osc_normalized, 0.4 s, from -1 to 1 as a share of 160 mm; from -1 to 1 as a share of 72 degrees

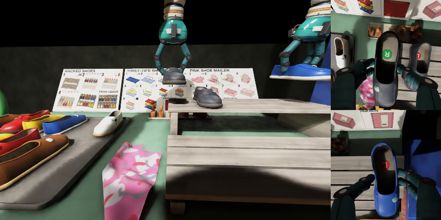R 642 -468 236, 21 1 -98, 0 -100 -1, 48, tips 0 -33 145, 12 31 146, -12 33 146. L 642 -26 230, 21 1 -98, 1 -100 -1, 47, tips 0 33 145, 12 -30 146, -12 -32 147. Base. Head 0 15. Camera 190 -2 202, 97 0 -26, 0 -100 0

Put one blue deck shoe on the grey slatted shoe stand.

[0.000, 0.000, 0.000, 0.000, 0.000, 0.000, 0.48, 0.000, 0.000, 0.000, 0.000, 0.000, 0.000, 0.000, 0.000, 0.000, 0.000, 0.000, 0.000, 0.000, 0.000, 0.000, 0.49, 0.000, 0.000, 0.000, 0.000, 0.000, 0.000, 0.000, 0.000, 0.000, -0.006, -0.021, -0.011, 0.000, 0.000]
